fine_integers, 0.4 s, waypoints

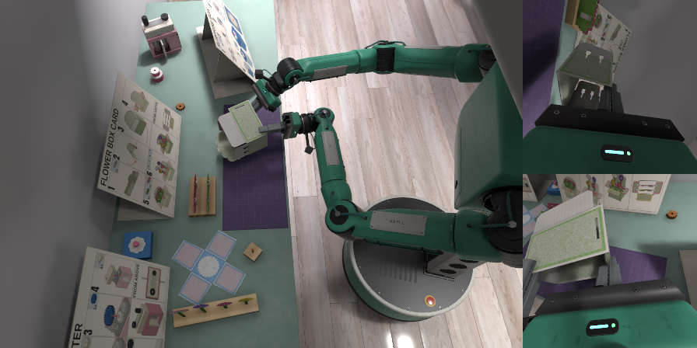R 790 -141 913, 60 51 -62, 65 -76 0, 1. L 716 -58 954, 90 42 6, -13 14 98, 0. Base. Camera 535 608 1989, 13 -44 -89, -97 -23 -2
78953,-14078,91300,-24280,-8942,-11769,102,71553,-5827,95383,7777,15134,14256,34,0,0,0

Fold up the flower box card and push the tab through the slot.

79006,-14072,91288,-24392,-8889,-11712,41,71595,-5881,95746,8347,15145,14540,0,13,20,-1
